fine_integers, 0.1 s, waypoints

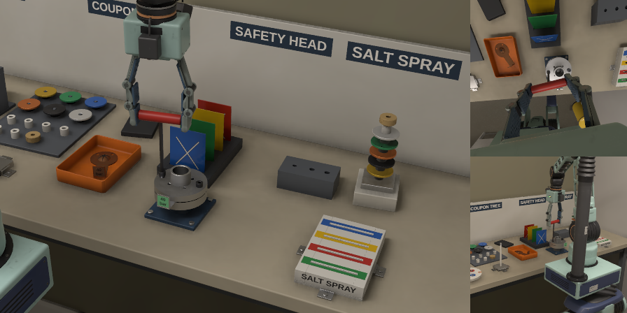R 401 -134 188, 1 -1 -100, 17 -99 1, 78. Base. Camera -578 -643 775, 80 30 -52, 37 -93 3
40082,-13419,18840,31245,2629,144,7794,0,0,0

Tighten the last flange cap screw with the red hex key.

40092,-13411,19613,31225,2797,137,6829,-2,-8,0
